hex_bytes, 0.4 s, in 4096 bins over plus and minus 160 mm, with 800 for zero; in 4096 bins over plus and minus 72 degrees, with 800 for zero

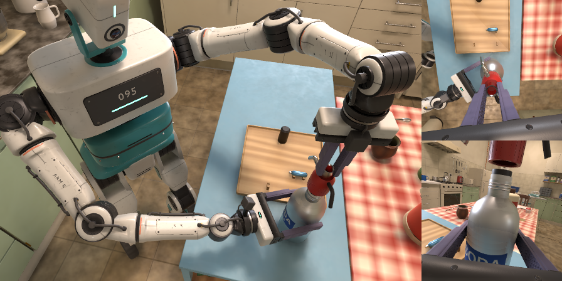R 273 727 345, 96 10 26, 26 0 -97, 96. L 262 522 342, 0 100 0, 100 0 -10, 24. Base. Camera 1677, 0 78 63, 100 0 0

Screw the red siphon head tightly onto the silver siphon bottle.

80080080080080080054A8097FB82A800800800FFF800800800
